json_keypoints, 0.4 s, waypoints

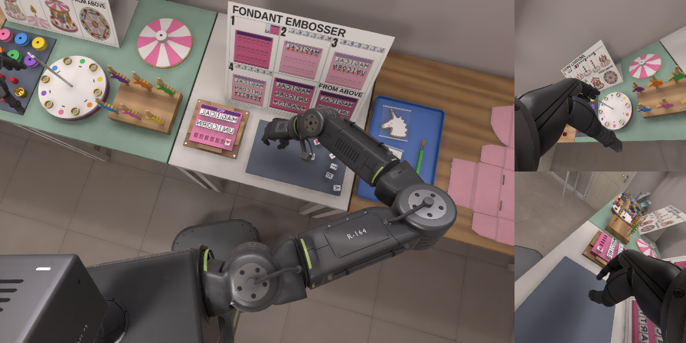R 376 -316 78, -12 6 -99, 47 88 0, 12, tips 13 22 104, 13 57 105, 5 37 61, -8 34 55, -18 33 50. L 510 204 350, 0 0 -100, -100 0 0, 81, tips 13 10 103, 18 -89 104, 3 -90 105, -11 -90 102, -24 -88 86. Base. Camera 140 -239 909, 20 -2 -98, -17 -99 -1
{"right": {"points": [390.0, -323.6, 196.5, 368.3, -330.3, 77.6, 383.4, -302.2, 77.6], "thumb": [12.5, 22.3, 104.0], "index": [12.8, 56.9, 104.9], "middle": [5.2, 36.7, 61.4], "ring": [-8.1, 33.9, 55.4], "little": [-17.8, 32.8, 49.9]}, "left": {"points": [510.7, 203.6, 469.9, 460.1, 203.7, 350.1, 560.7, 203.7, 349.8], "thumb": [12.6, 10.3, 103.3], "index": [17.8, -89.0, 104.3], "middle": [3.3, -89.5, 105.2], "ring": [-10.6, -90.1, 102.1], "little": [-23.7, -87.9, 85.7]}, "base": [0.0, 0.0, 0.000]}

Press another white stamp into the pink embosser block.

{"right": {"points": [363.6, -394.3, 192.4, 340.1, -378.6, 74.7, 370.1, -366.6, 74.7], "thumb": [12.7, 22.5, 104.0], "index": [12.7, 56.2, 104.8], "middle": [5.1, 36.8, 61.8], "ring": [-8.2, 33.9, 55.2], "little": [-17.3, 32.9, 49.1]}, "left": {"points": [510.7, 203.7, 469.9, 460.1, 203.7, 350.0, 560.7, 203.7, 349.8]}, "base": [0.1, 0.1, 0.000]}
